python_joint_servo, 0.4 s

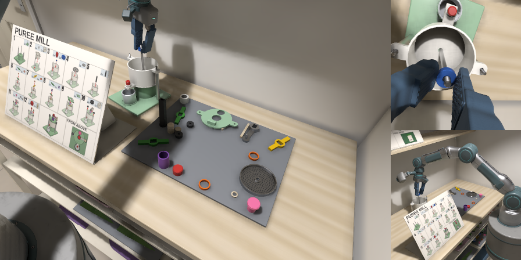R joints -18 46 67 11 63 18, 685 259 202, 2 18 -98, 8 98 18, 22. Torso joints 234. Base. Camera 113 -322 546, 64 36 -68, 54 -84 6
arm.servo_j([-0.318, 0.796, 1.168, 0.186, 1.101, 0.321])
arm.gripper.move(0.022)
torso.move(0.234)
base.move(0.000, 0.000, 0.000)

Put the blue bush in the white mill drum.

arm.servo_j([-0.337, 0.842, 1.168, 0.127, 1.072, 0.362])
arm.gripper.move(0.018)
